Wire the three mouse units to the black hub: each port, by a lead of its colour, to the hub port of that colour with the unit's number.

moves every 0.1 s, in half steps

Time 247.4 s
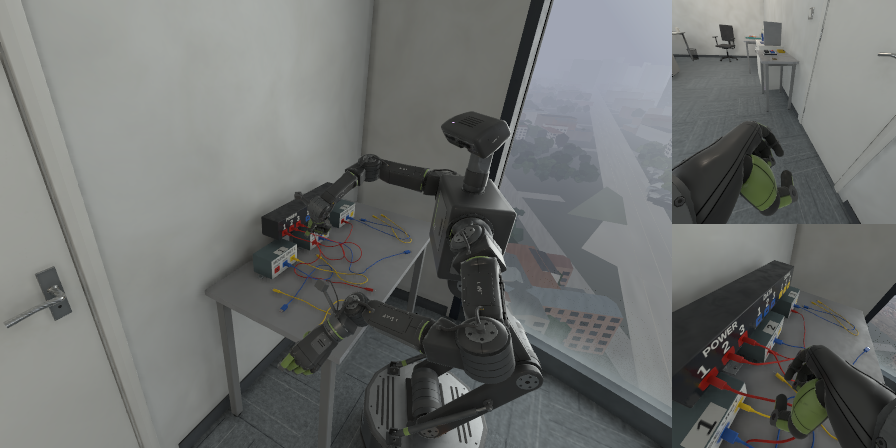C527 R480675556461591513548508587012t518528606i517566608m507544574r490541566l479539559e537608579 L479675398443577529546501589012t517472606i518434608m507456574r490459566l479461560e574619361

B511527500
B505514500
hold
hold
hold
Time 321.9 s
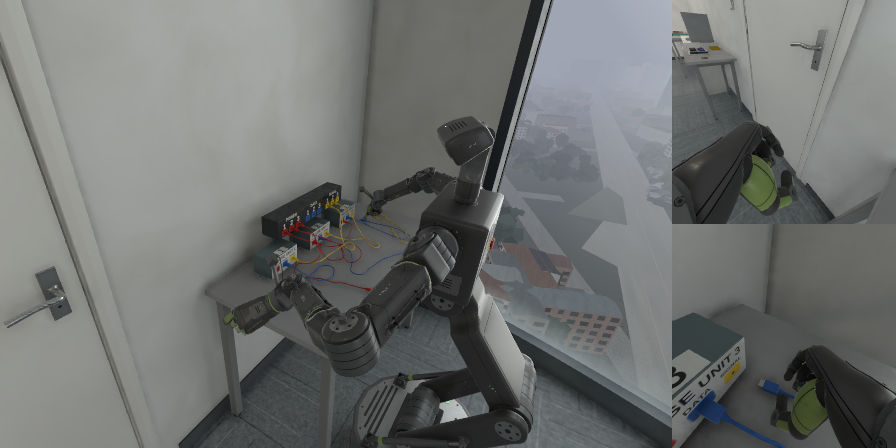C527 R548707673462591516540500592011t517528606i518565608m506544574r490540566l479539559e604624598 L442675434458577548576500565012t517472606i518434608m507456574r490459566l479461560e515619362

hold
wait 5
R498504502t500499500i499502500
R493510509
R486522516
R483530521t500499500
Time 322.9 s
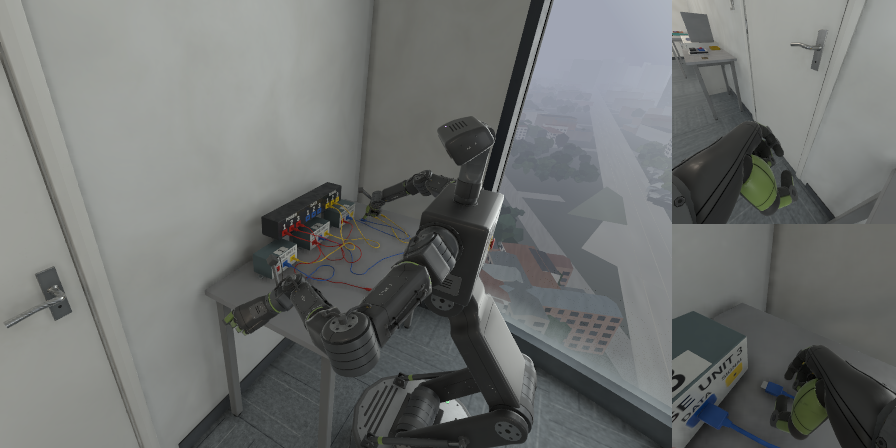C527 R546710675462591516540500592013t517527606i517567608m506544574r490540566l479539559e599628596 L442675434458577548576500565012t517472606i518434608m507456574r490459566l479461560e515619362

R488532512502500502500
R495526505
R500518502
R502510498
R504504497
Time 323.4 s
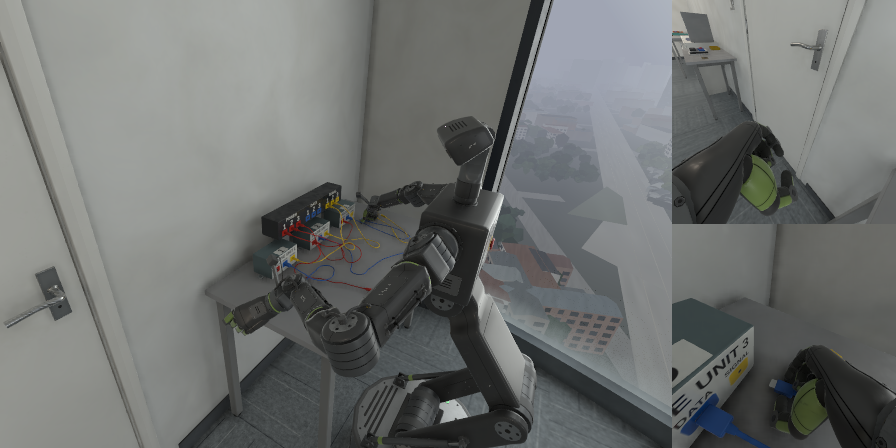C527 R544716677462591517540500592014t517527606i517567608m506544574r490540566l479539559e592637591 L442675434458577548576500565012t517472606i518434608m507456574r490459566l479461560e515619362

hold
hold
hold
R502502498t500504501i501495501
hold
hold
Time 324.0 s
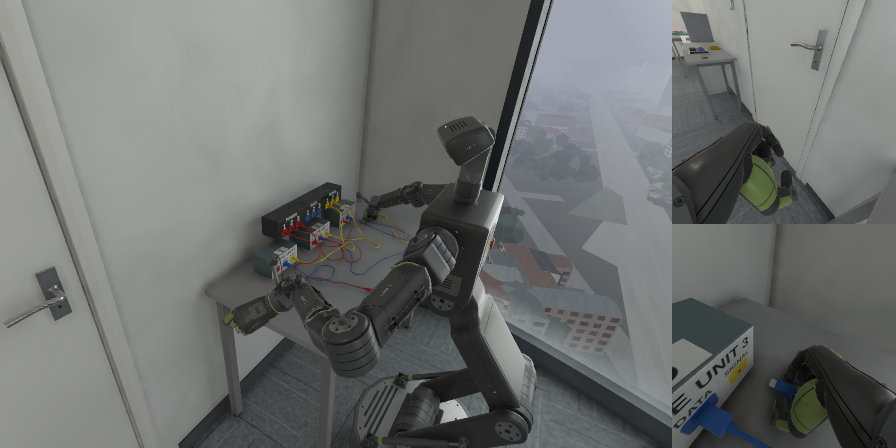C527 R544716677462591517540500592010t518529606i518564608m506544574r490540566l479539559e592638591 L442676434458577548576500565012t517472606i518434608m507456574r490459566l479461560e515619362

Rt499503500i500495500
Ri500495500
Rt499498500i500495500
Rt499499499i500498499
Rt500503498i501496497m500500498r500500498l500500499
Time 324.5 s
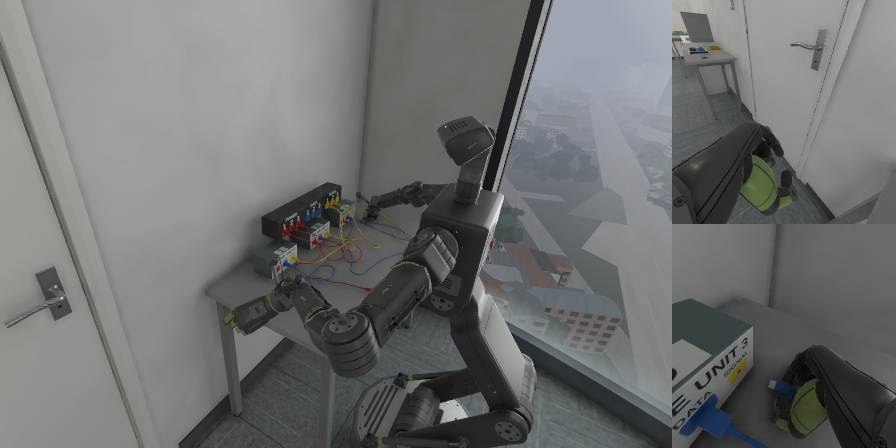C527 R544716678462591517540500592007t518530606i518559608m506544574r490540566l479539559e592638591 L442676434458577548576500565012t517472606i518434608m507456574r490459566l479461560e515619362

Rt501508497i501494496m501500497r500500497l500500497
hold
Rt500508497i501492496m500500497r500500497
Rm500500497r500500497l501501498
Rm500500497l501501498
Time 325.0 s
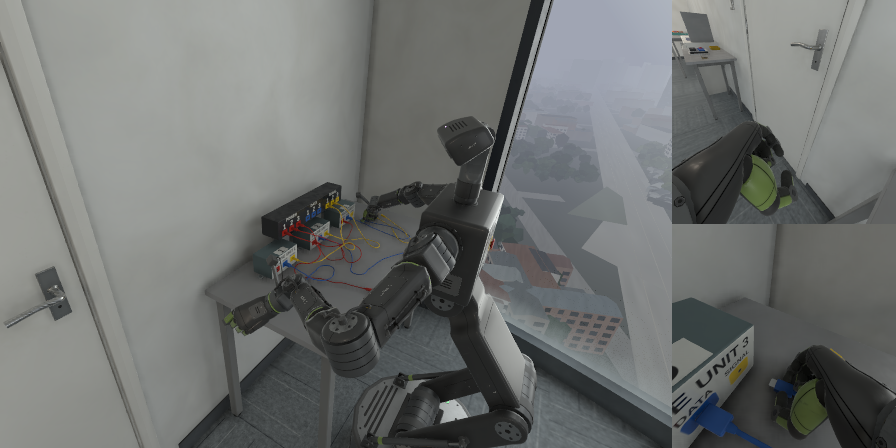C527 R544716677462591517540500592005t518532606i518560607m506544569r490540561l479539556e592638591 L442676434458577548576500565012t517472606i518434608m507456574r490459566l479461560e515619362

Ri502491496m500500497r500500497l501501498
R502498500m500500497l500500498
R502494500m500500497r500501497l500500498
R504480499500500502500
R507458495501500504500t500504498i500493497m500500497l500501498
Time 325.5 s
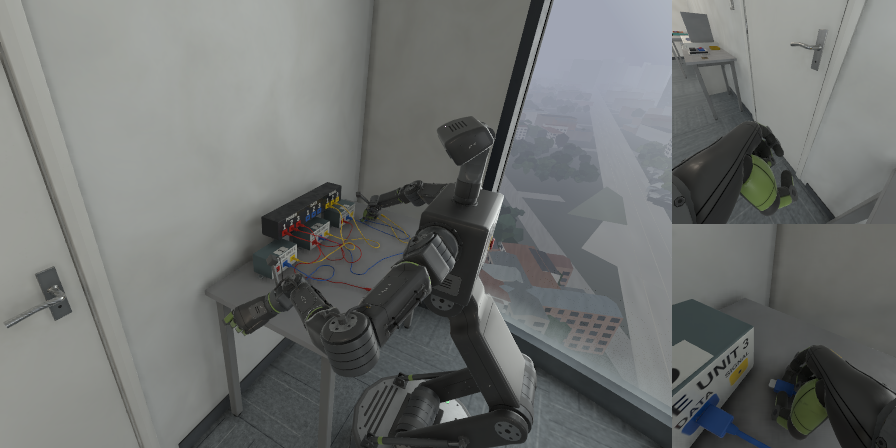C527 R544715677461591517540500592005t518532606i519560608m506544565r491541558l479540553e593635592 L442676434458577548576500565012t517472606i518434608m507456574r490459566l479461560e515619362

R516438488503500508500t500502499i500495498m500501498r499501499
R522420481506500511500e591426528
R523406477506500515500m500501500r499501500
R523400475506500517500t500503498i501494497r500501499
R520404471506500517500t500504498i501493497
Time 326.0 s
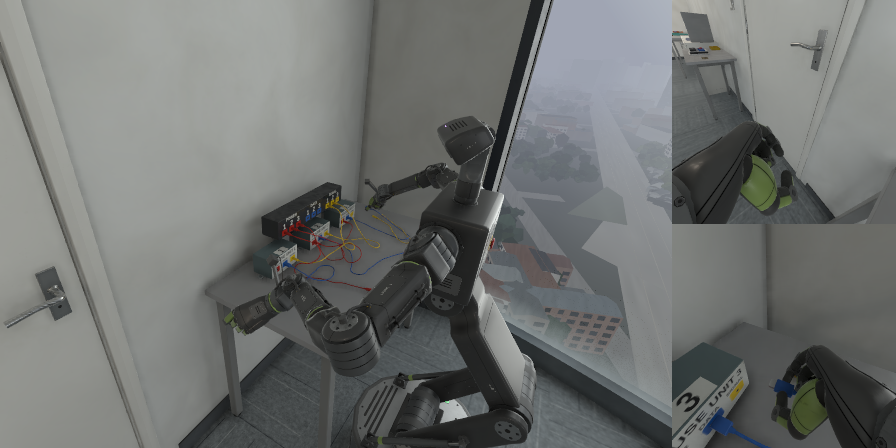C527 R549693673452585521540500592005t518532606i518560608m506545563r490542557l478541551e616617600 L442675434458577548576500565012t517472606i518434608m507456574r490459566l479461560e515619362

R513406466506500515500t500505497i501492496r500501499
R502412455506500513500t500506497i502491496l500501500
R486424439503500508500t500507496i502491495m500500499
R468444428500502502500
R451468420497504496500
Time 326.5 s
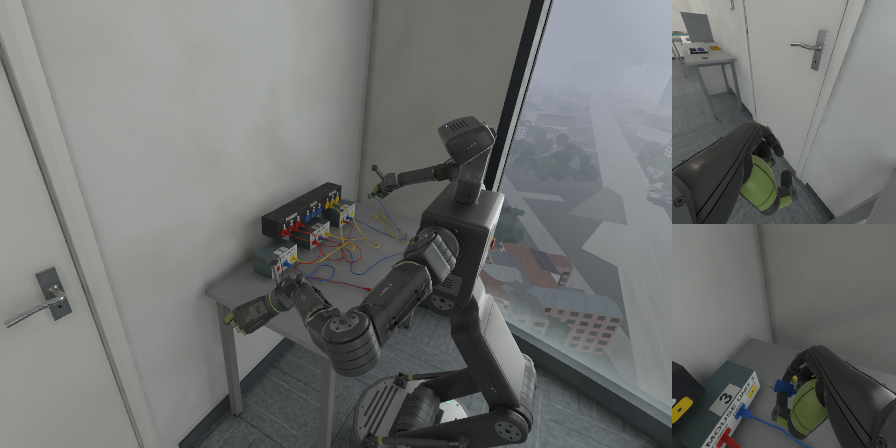C527 R548671659444579525541500591005t518532606i518560608m506545563r490543556l478542551e632611598 L442675434458577548576501565012t517472606i518434608m507456574r490459566l479461560e515619362

R440488417495504493500e455488508
R434500418494504489500e437484509
R434504418494504489500t500505497i501492495
R436506418494504489500t500506497i501491495
R436502418492504489500t500504498i501494497
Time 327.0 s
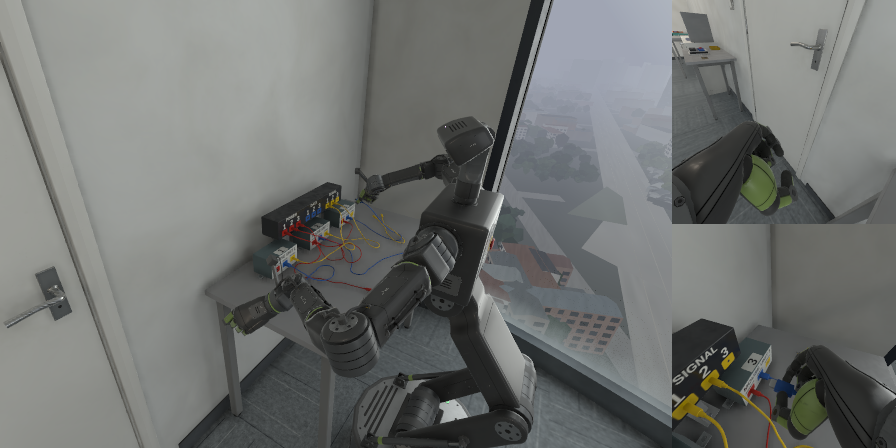C527 R531671637452584524545500589005t518532606i518560608m507545562r490543556l478542551e616609600 L442676434458577548576500565012t517472606i518434608m507456574r490459566l479461560e515619362

R436504418492504487500t500502499i501495498
R435506422492504489500m500500501
R433508426492504489500r500500501l500499501
R435510442495504491500
R435518471497502494500
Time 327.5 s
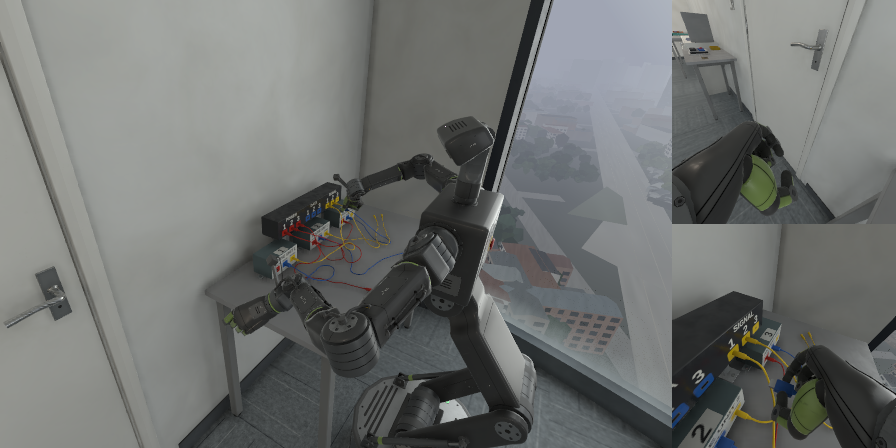C527 R514674616463590521549500587005t518532606i518560608m506545563r490543557l478541552e592609595 L442676434458577548576500565012t517472606i518434608m507456574r490459566l479461560e515619362

R441522496497500496500
R449522513
R457520522t500503498i501494497l501500500
R463520523t500504498i501493496r500500499l501500499
R470516520500500502500
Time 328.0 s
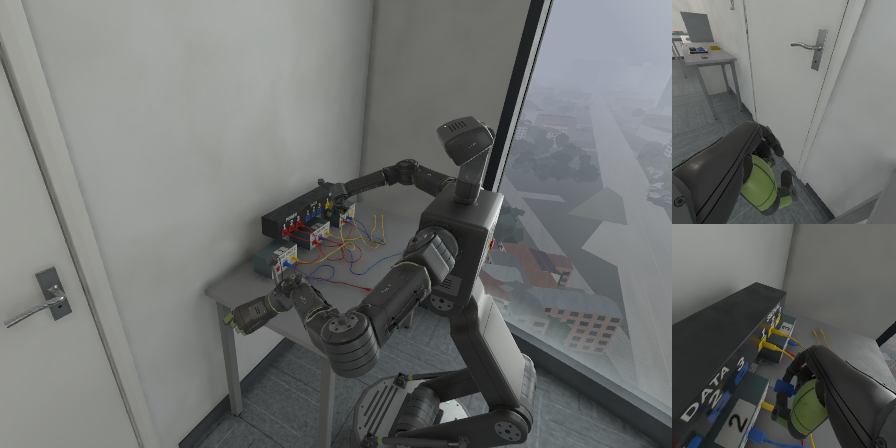C527 R500680618465591520549500587005t518532606i518560608m506545563r490543557l478541552e577614589 L442676434458577548576500565012t517472606i518434608m507456574r490459566l479461560e515619362

R480510513t500506497i502492495
R489504508t500505497i501493496m500500499
Rt500502499i501495498l500501500
Rm500499500
Rm500500501l500500501
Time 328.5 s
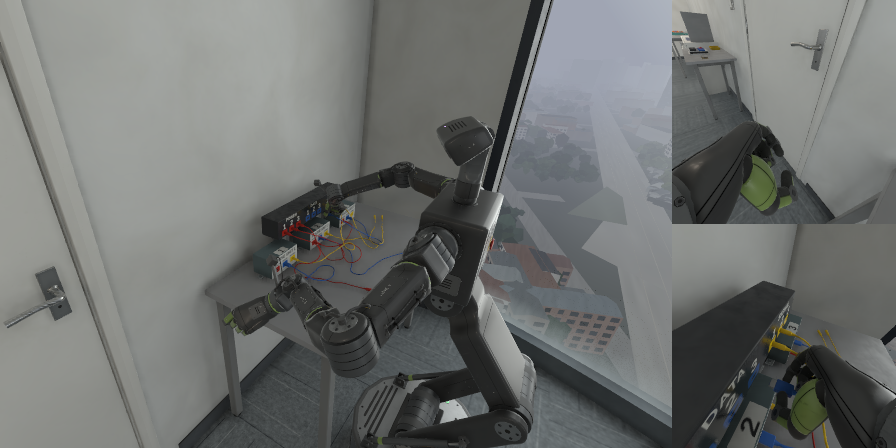C527 R496682620464591520549500587005t518532606i518560608m507545563r490543556l478542551e574615587 L442676434458577548576500565012t517472606i518434608m507456574r490459566l479461560e515619362

Ri501495497r500500501
hold
hold
hold
R498498502500502500500
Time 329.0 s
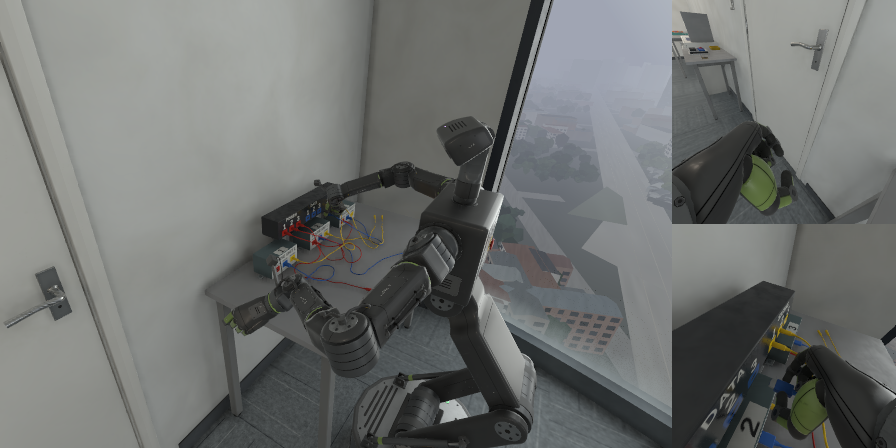C527 R497682620464591520549500587005t518532606i518560608m506545564r490543557l478541552e574615587 L442676434458577548576500565012t517472606i518434608m507456574r490459566l479461560e515619362

R493498505
R485498510500504500500
R482498513500506500500
R481498511500506500500
R487496510
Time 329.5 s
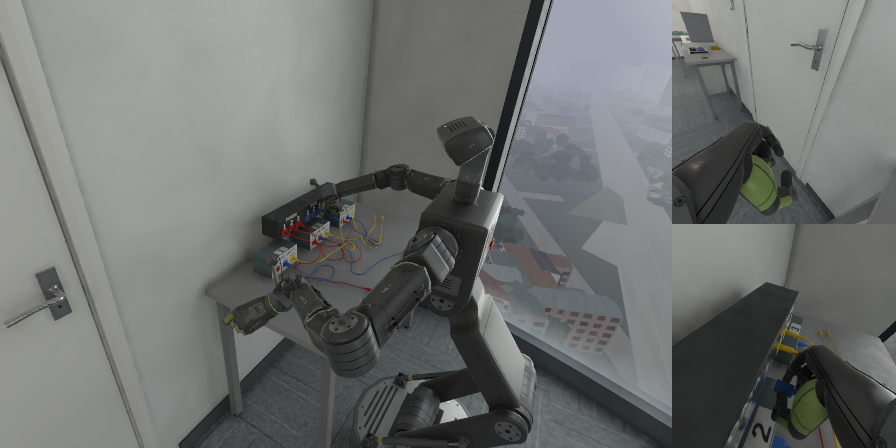C527 R492682622465591521553500585005t518532606i518560608m506545564r490543557l478541552e569617583 L442676434458577548576500565012t517472606i518434608m507456574r490459566l479461560e515619362

R491496507500502502500
R495496505
R499498504
R499496504
Rt500503498i501494497r500500499
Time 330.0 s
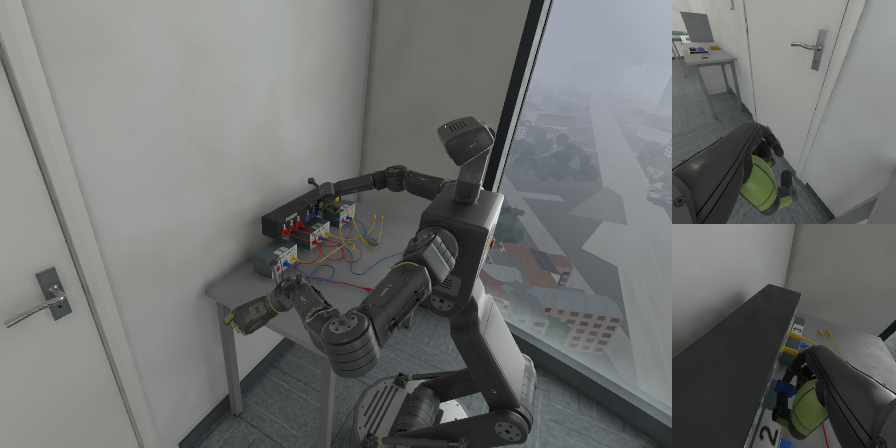C527 R490681624465591522553500585005t517532606i518560608m506545564r490543557l478541552e567618581 L442675434458577548576500565012t517472606i518434608m507456574r490459566l479461560e515619362

Rt501504498i501493497l500500499
Rt501505497i501492496m500500499
Rt502506497i502491495
Rt502507497
Rt502509495i503488493l501500500
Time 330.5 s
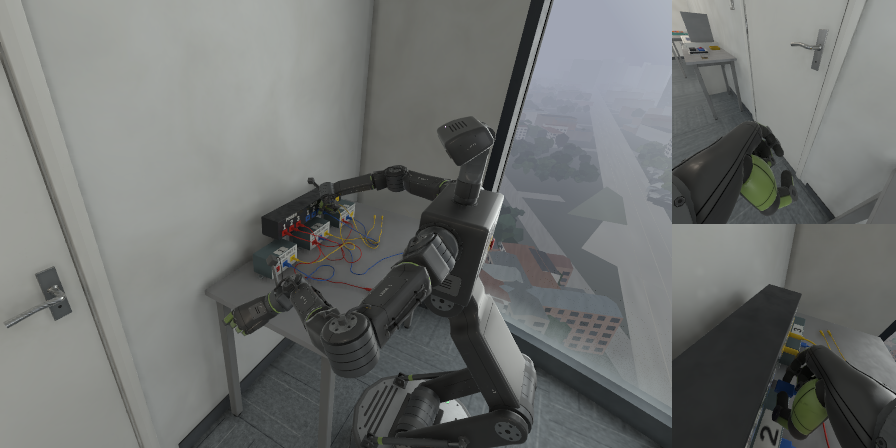C527 R490681624465591522553500585005t517532606i518560608m507545563r490542556l478541551e566618581 L442676434458577548576500565012t517472606i518434608m507456574r490459566l479461560e515619362

Rt503517490i504482488m500500501r500500501l501500501
Rt503523486i504477483
R498498502500502500500i504476483r500501500
R496498503500504500500t503524485i505475482l500500499
R494496503500506500500t504524485m500500499
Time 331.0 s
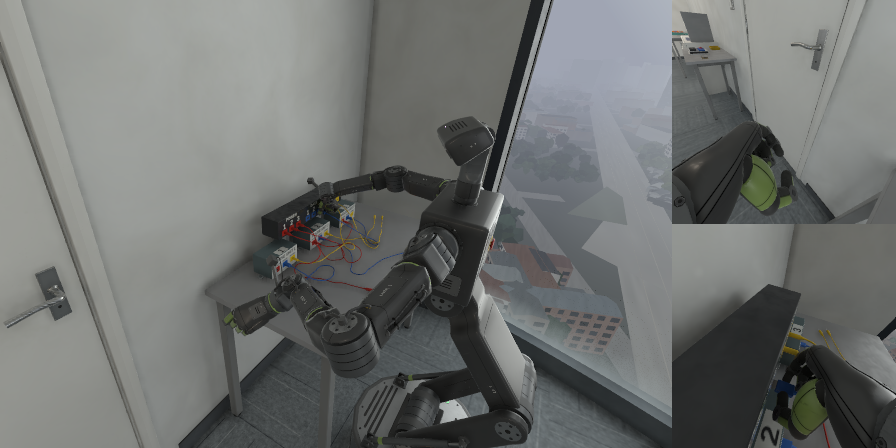C527 R490681624466591522555500584005t517533606i518560608m506545564r490543557l478541552e565618580 L442676434458577548576500565012t517472606i518434608m507456574r490459566l479461560e515619362

R491496505r499500499
R489496506500502500500
R489496506
hold
hold
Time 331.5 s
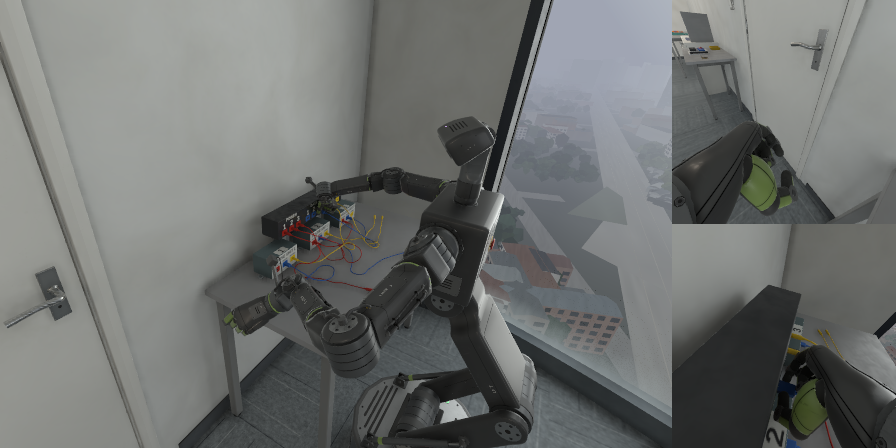C527 R488681624467591523557500582004t516533606i518560609m507545563r489543556l478541551e563619578 L442676434458577548576500565012t517472606i518434608m507456574r490459566l479461560e515619362

hold
hold
hold
R496498501
R494496503
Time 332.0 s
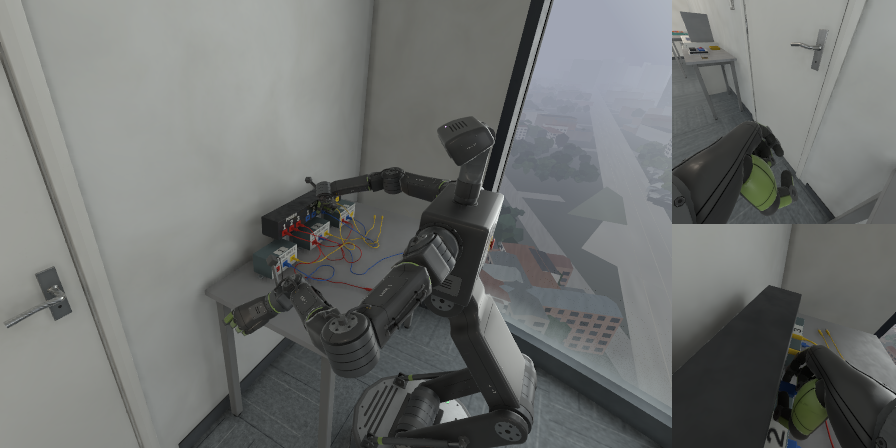C527 R488681625467591523557500582004t516533606i518560609m507545563r489543556l478541551e562619578 L442675434458577548576500565012t517472606i518434608m507456574r490459566l479461560e515619362

hold
hold
R500498502t505519490i504480487
R504500501t502507497i501492496
Rt500499500i500501500
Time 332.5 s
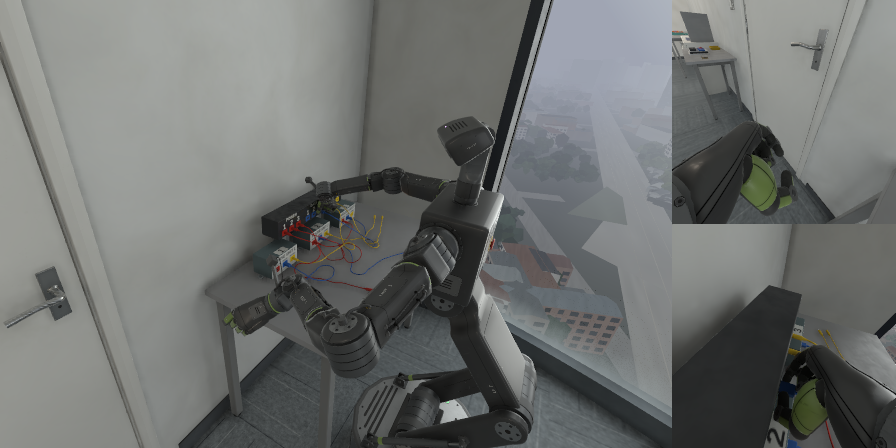C527 R488681625466591523556500583005t516533606i518560609m507545563r489543556l478541551e563619578 L442676434458577548576500565012t517472606i518434608m507456574r490459566l479461560e515619362

R504500499t500497500i500503500
R508500497500498500500t500494500i500505500
R516500496500494500500t500492501i499508499m500499505r500498503l500500503
R523502491500492500500t501496500i499506499m500499506r501497504l500499503
R527502488500490500500i499502499m500500506r500498507l501498506
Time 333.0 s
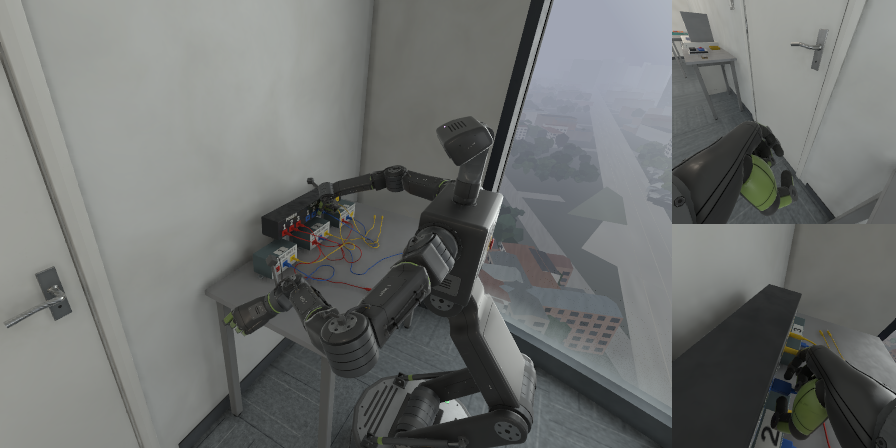C527 R490682623465591522553500585016t516525607i517568608m507544567r490541559l478541553e567618582 L442676434458577548576500565012t517472606i518434608m507456574r490459566l479461560e515619362

R523502489500492500500m500500506r500499505l501499504
R517500492500494500500t501501500m500500505r500500504l500500503
Ri500499500m500499504l500500502
Rr500500502
Rr500500502
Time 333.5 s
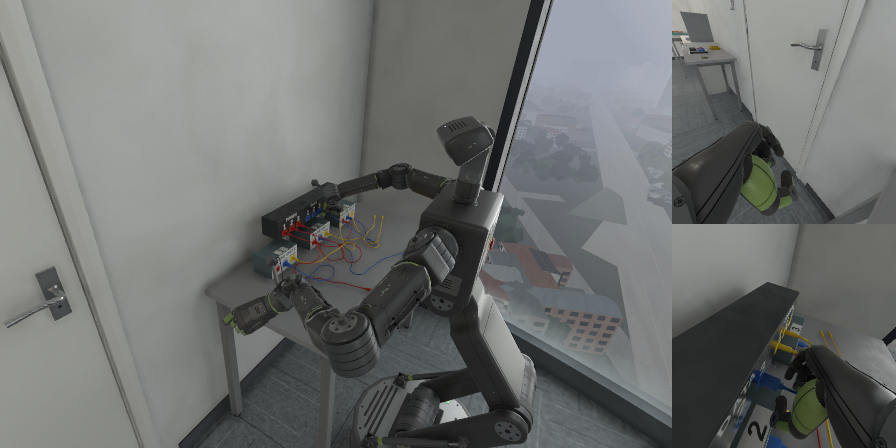C527 R494682622465591521549500587013t517527606i517567608m507543574r490540565l478540558e571616585 L442676434458577548576500565012t517472606i518434608m507456574r490459566l479461560e515619362

Rm500500501l501500501
hold
hold
Rl500500501
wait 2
R508496497t500502499i500498499
R517494492t501505498i501495498m500500498r500500498l500500498e509486507
R530488486t500502499i500498499m500500499r500500499l500499500e524478515
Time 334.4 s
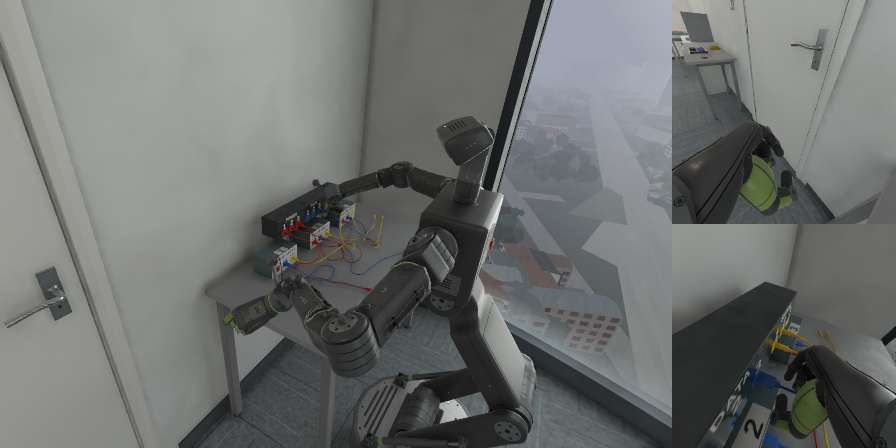C527 R496682620465591521549500587009t518530605i518564606m507543573r490540565l478540559e572615586 L442676434458577548576500565012t517472606i518434608m507456574r490459566l479461560e515619362

R543484476t500504499i500496499m500500498r500500498l500500498e539484523
R562482465t500498501i500502501m500500501r500500501l501500501e552484529
R579482457500502500500e563480530 Le498502502
R586482454500508502500e562482526
R588490453500514502500e551492519
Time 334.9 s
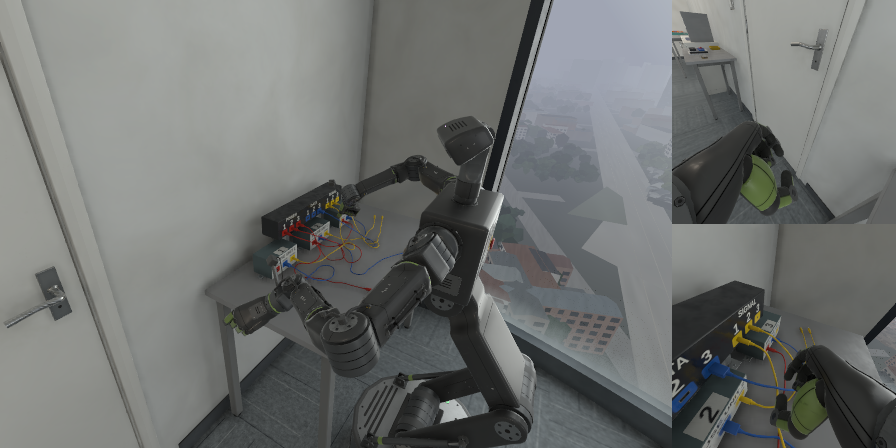C527 R515677610464591522553500585011t518529606i518566607m507543574r490540566l479539559e587610594 L442676434458577548576500565012t517472606i518434608m507456574r490459566l479461560e515619362

R578498463500524500500
R567506475498532500500
R556512482498536498500
R546512485500536498500
R541514490500536500500
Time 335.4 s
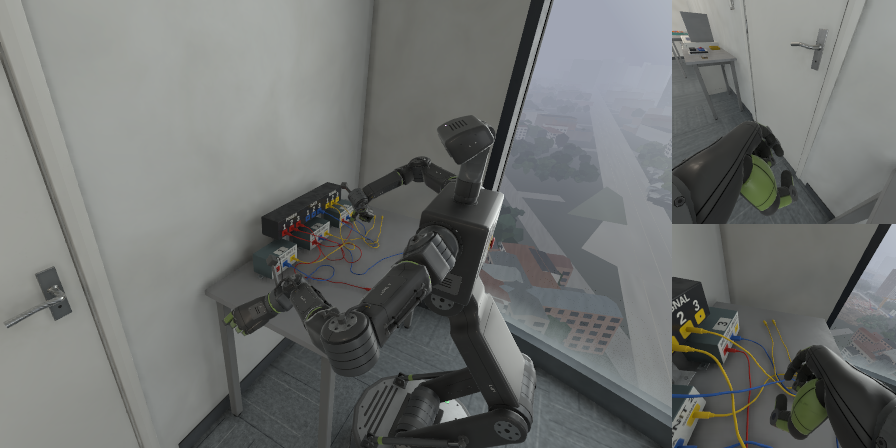C527 R532680605473591532576500565011t518528606i518566607m507543574r490540566l479539559e592611596 L442676434458577548576500565012t517472606i518434608m507456574r490459566l479461560e515619362

R537514493500534500500
R535514493498534500500e490502497
R537514493498536500500e488490498
R536512495500536500500e490490497
R536512495500536500500e490494497
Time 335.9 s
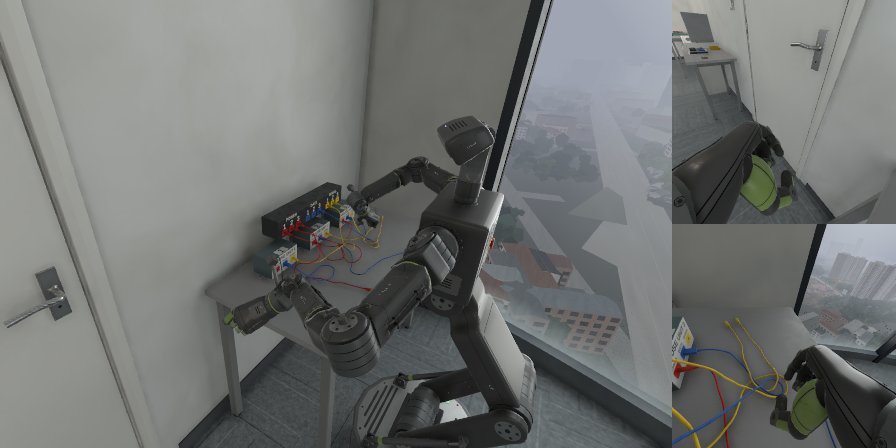C527 R542684604484591539593501537011t518528606i518566607m507543574r490540566l479539559e590612595 L442675434458577548576500565012t517472606i518434608m507456574r490459566l479461560e515619362

R536514495500534498500e494502499
R536514495500534498500e500508500
R537514493498534500500e502504502
R538512495498536502500e502498502
R536514497500536500500e504502501
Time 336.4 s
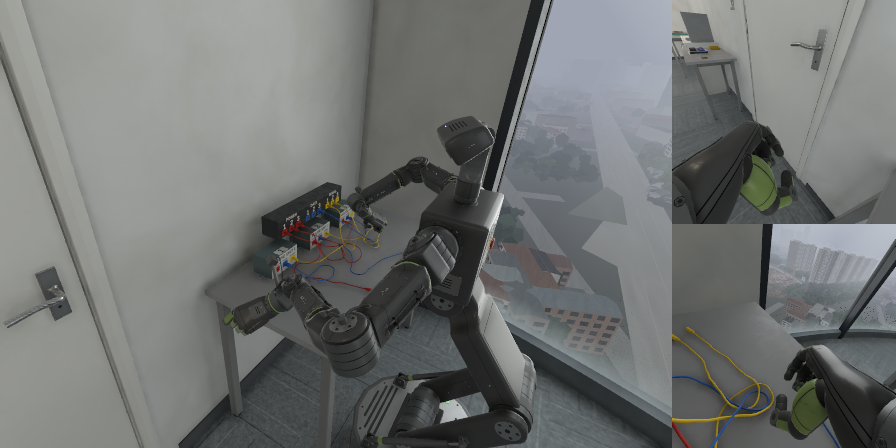C527 R552688603498591541600501504011t518528606i518566607m507543574r490540566l479539559e590612595 L442675434458577548576500565012t517472606i518434608m507456574r490459566l479461560e515619362

R536514495500534500500
R538514495500534500500
R538514495500536500500
R536514497498536500500
R536514497498534500500
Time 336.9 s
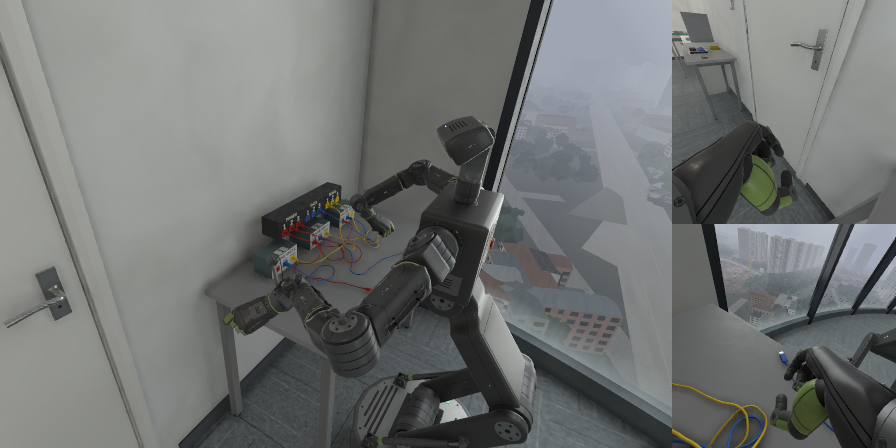C527 R562692602512591539596500471011t518528606i518566607m507543574r490540566l479539559e594615596 L442676434458577548576500565012t517472606i518434608m507456574r490459566l479461560e515619362

R536514497500534500500
R536514495500534500500
R536514495500536502500
R536514495500536502500
R538514497500534500500
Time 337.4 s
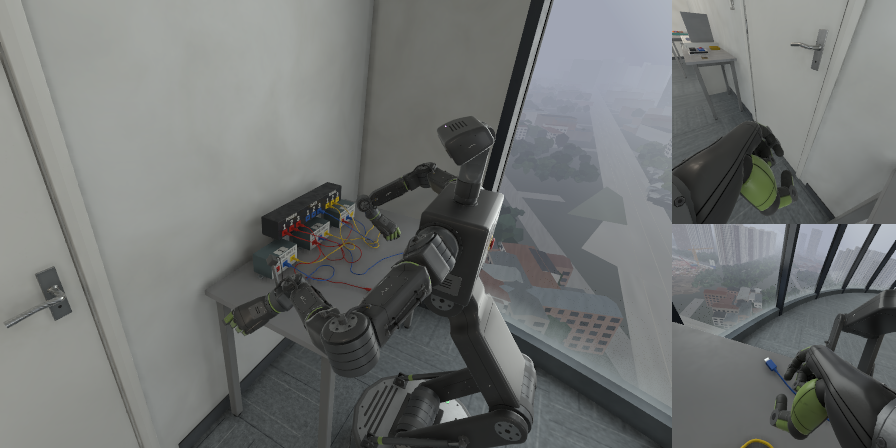C527 R572697601523591533581501441011t518528606i518566607m507543574r490540566l479539559e601618598 L442676434458577548576500565012t517472606i518434608m507456574r490459566l479461560e515619362

R538514497500534500500
R536514497500534500500
R536512497498534500500
R538514497498536500500
R538516497500536500500
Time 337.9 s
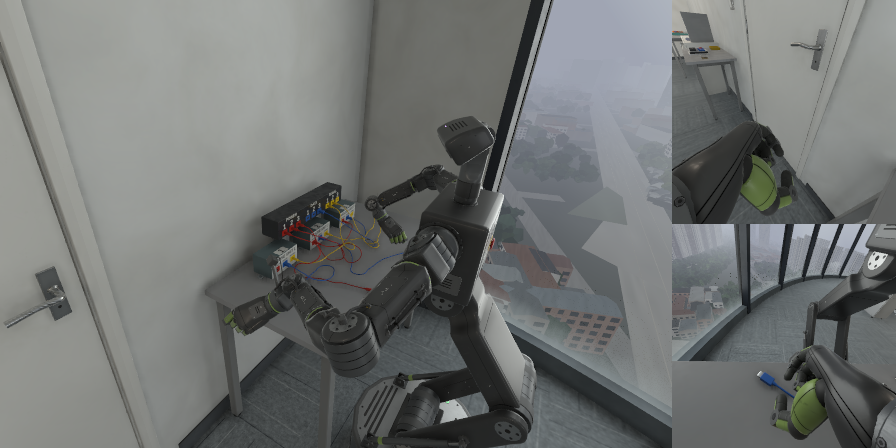C527 R582701600533591523557500418011t518528606i518566607m507543574r490540566l479539559e610620599 L442676434458577548576500565012t517472606i518434608m507456574r490459566l479461560e515619362

R534520495500532502500
R530524496500526502500
R520524499500518500500
R510520499500508500500
hold
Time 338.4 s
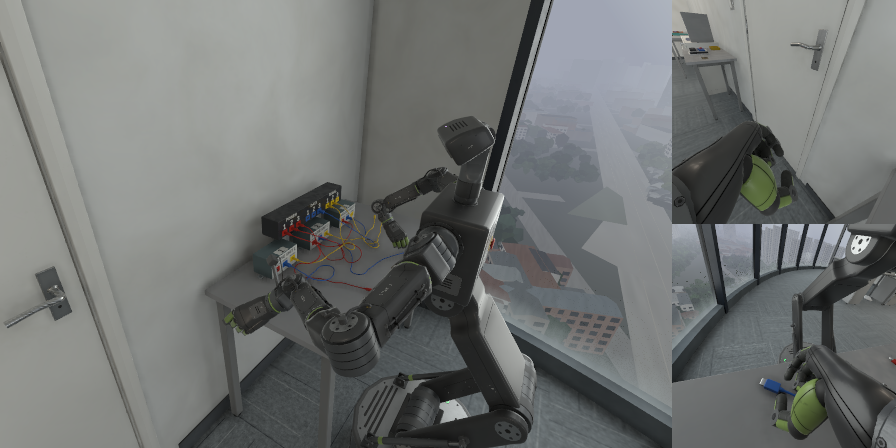C527 R587707600536592517542500409011t518528606i518566607m507543574r490540566l479539559e615623599 L442675434458577548576500565012t517472606i518434608m507456574r490459566l479461560e515619362

hold
R502498500
hold
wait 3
R508504497t500498500i500501500
R516512496
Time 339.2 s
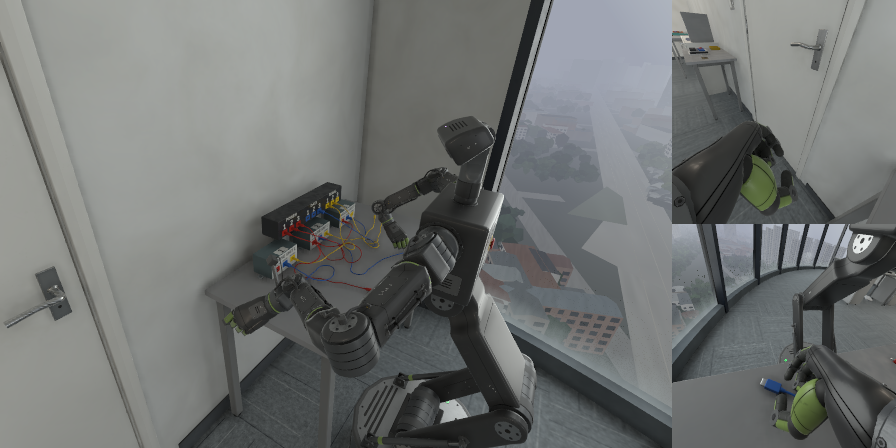C527 R588708599536592517542500409012t518527606i518566607m507543574r490540566l479539559e615623599 L442676434458577548576500565012t517472606i518434608m507456574r490459566l479461560e515619362

R527524494
R531532494i499501500
R523532495
R512528498e490506499
R504522499
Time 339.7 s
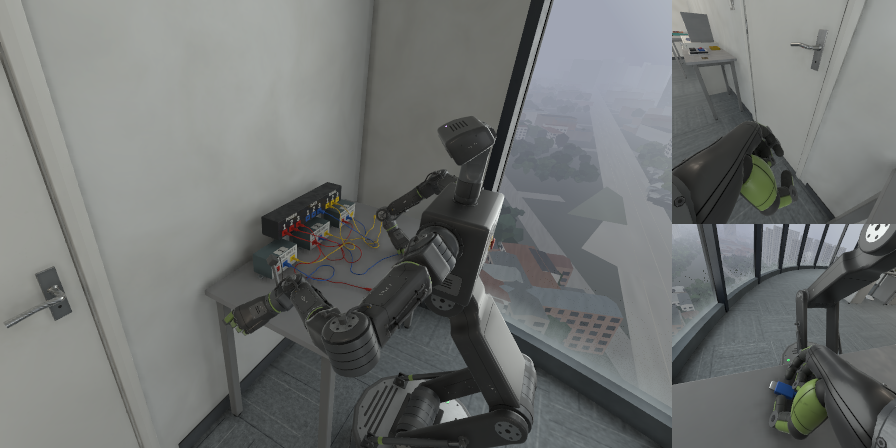C527 R593716599536592517542500409014t518527606i517567607m507543574r490540566l479539559e616625599 L442675434458577548576500565012t517472606i518434608m507456574r490459566l479461560e515619362

R500512500
R500506498t499500501i500500501
hold
Rt499503500i500498500m500500499r500500499l500500499
Rt499506499i500496499m500500497r500500497l500500497
Rt499507498i501494498
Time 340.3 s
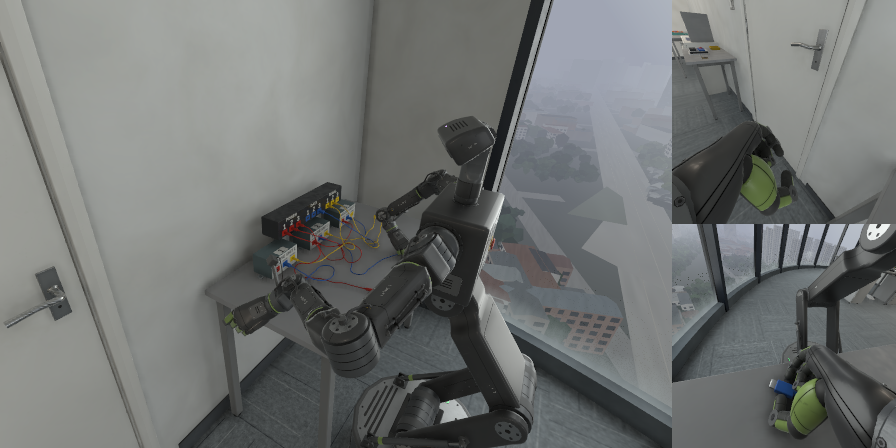C527 R593717598536592517542501409011t519528605i518565606m507543573r490540565l479539558e616626599 L442676434458577548576500565012t517472606i518434608m507456574r490459566l479461560e515619362

R502504500t499507498i501494498m500500497r500500497
R502500500t500506499i501495499m500500497r500500497l501501498
Ri501496499m500500497l501501498
Rt500505499i501495499m500500497r500500497l501501498
Rt500506498i501494498m500500497r500500497l500500498
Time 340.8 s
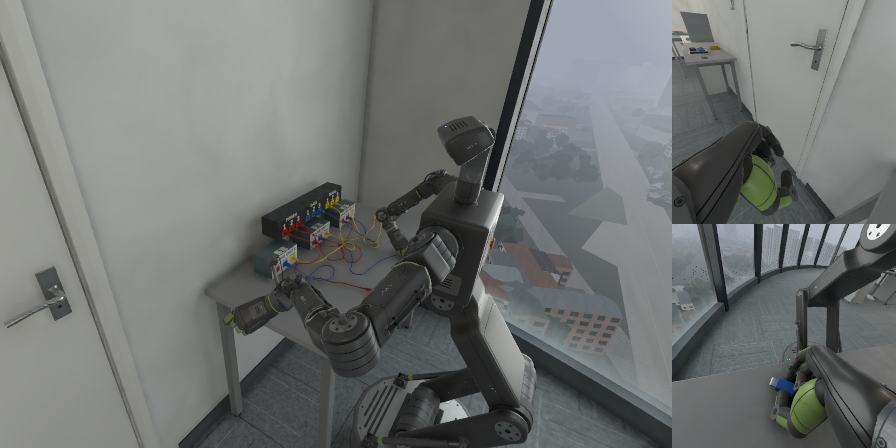C527 R593717599536592517542501409004t519533605i519562606m507543568r490540560l479540555e615626599 L442676434458577548576500565012t517472606i518434608m507456574r490459566l479461560e515619362

Ri501493498m500500497l500500498
R504496499t500507498m500500497r500501497l500500498
R502488500l500501498
R498468500502498498500t500506498m500501498
R490446501503492494500t500503499i500496499r499501499l500501499
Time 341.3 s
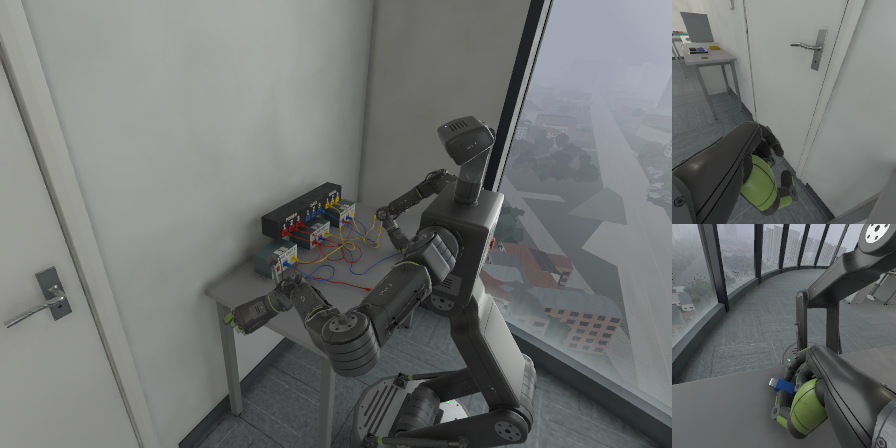C527 R593714599537591518542501409004t518534606i519562607m507544564r490541557l479541552e616624599 L442675434458577548576500565012t517472606i518434608m507456574r490459566l479461560e515619362

R478422503505486489500t500502499i500497499m500501499r499502499
R470406502508482485500m500501500r499502500
R466400503510480483500t500503499
R466402503510478483500t500504499i501495498
R462408503508476487500t500505498i501495497e460458502
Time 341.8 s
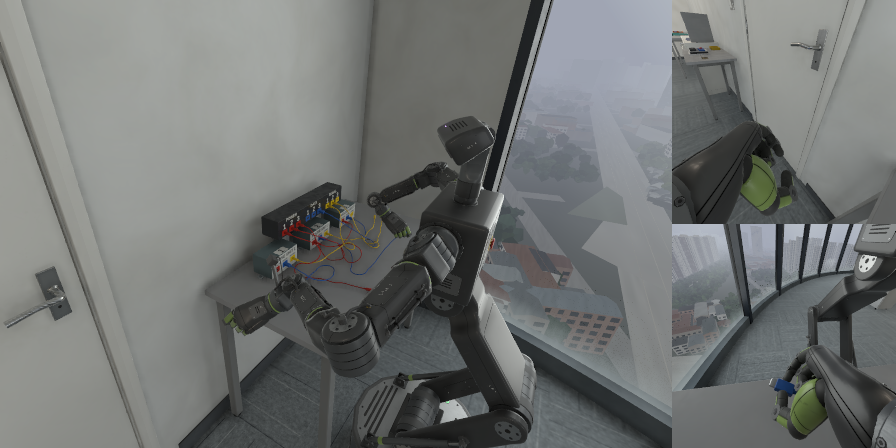C527 R585690600544584531557501418005t518533606i518562607m507545563r489543557l478542551e612616599 L442676434458577548576500565012t517472606i518434608m507456574r490459566l479461560e515619362

R458416502509472489500t500506498i501494497r500500499e451452497
R456430502507468491500t500507497i501493497m500500499e445454494
R454448500505464493500t501506497i501494497e448458491
R456466500501464496500t500503499i500496498e448470489
R456478500500464500500i500497498e456484490
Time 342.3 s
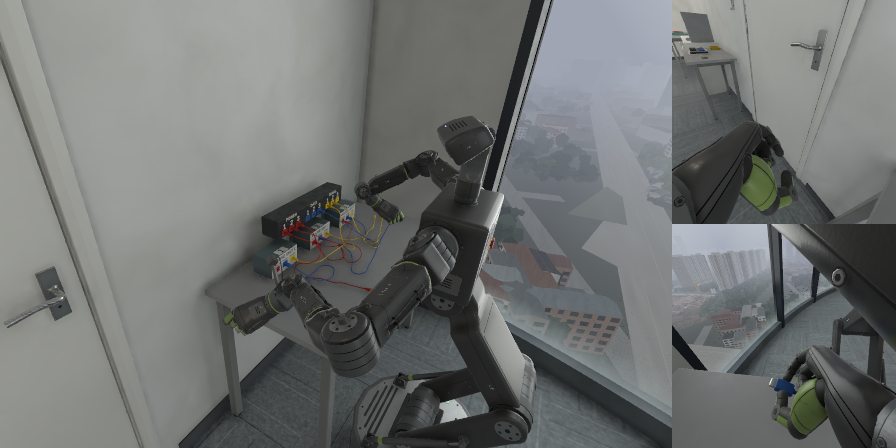C527 R572673601537579549580500440005t518533606i518561607m507545563r490543556l478542551e598605597 L442675434458577548576500565012t517472606i518434608m507456574r490459566l479461560e515619362

R456486500500464502500m500500501r500500501e464492491
R456490500498464502500l500500501e466492491
R458496500496464501500e468494490
R458500502494464501500e473500492
R458502502494464503500e475498491
